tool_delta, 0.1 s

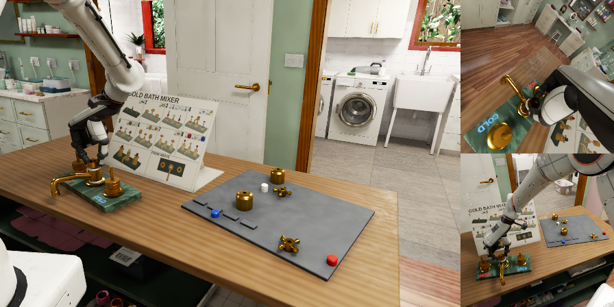R -411 359 851, 0 100 0, -95 0 33, 15, tips 21 42 176, 22 92 177, 9 64 89, -15 61 79, -31 60 72. Base. Camera 464, 1 36 93, 100 -2 0

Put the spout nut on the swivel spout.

R500500500500500500498t500498500i500502500m500500503r500499502l500499502 B500500500
